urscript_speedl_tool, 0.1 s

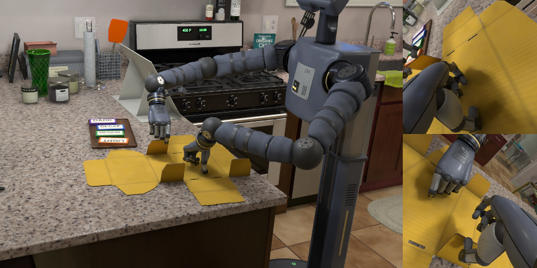R -96 671 1677, 2 99 -10, 26 -10 -96, 23, tips 16 22 105, 16 77 108, 6 43 74, -10 40 66, -21 39 59. L 33 736 1604, -2 100 1, 42 2 -91, 27, tips 16 -18 106, 16 -77 107, 6 -44 75, -10 -40 66, -22 -39 60. Base. Camera 735, 2 35 94, 100 -6 0

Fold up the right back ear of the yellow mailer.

speedl(in_tool([0.001, 0.081, 0.087, 0.00, 0.00, 0.00]), a=5) # right
rq_move(181) # right
set_thumb([0.000, 0.000, 0.000]) # right
set_index([0.000, 0.000, 0.000]) # right
set_middle([0.000, 0.000, 0.000]) # right
set_ring([0.000, 0.000, 0.000]) # right
set_little([0.000, 0.000, 0.000]) # right
speedl(in_tool([0.000, 0.000, 0.000, 0.00, 0.00, 0.00]), a=5) # left
rq_move(173) # left
set_thumb([0.000, 0.000, 0.000]) # left
set_index([0.000, 0.000, 0.000]) # left
set_middle([0.000, 0.000, 0.000]) # left
set_ring([0.000, 0.000, 0.000]) # left
set_little([0.000, 0.000, 0.000]) # left
set_base([0.000, 0.000, 0.00])
